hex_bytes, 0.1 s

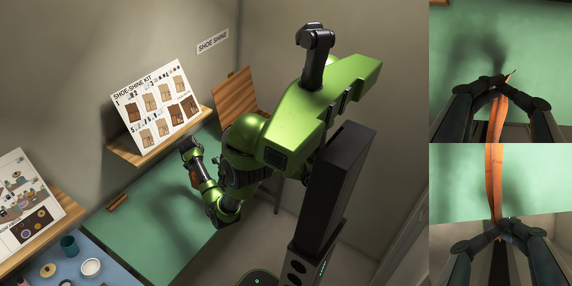R 48 1194 1072, -8 99 6, 62 0 79, 0, tips 0 -6 141, 12 5 144, -12 7 144. L -106 1195 1193, -19 97 14, 62 0 79, 0, tips 0 5 141, 12 -6 143, -12 -5 144. Base. Camera 2240, 0 66 75, 100 0 0

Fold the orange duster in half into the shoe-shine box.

804807801800800800FFF800800800800800800800800800800800800800800800FFF800800800800800800800800800800800800
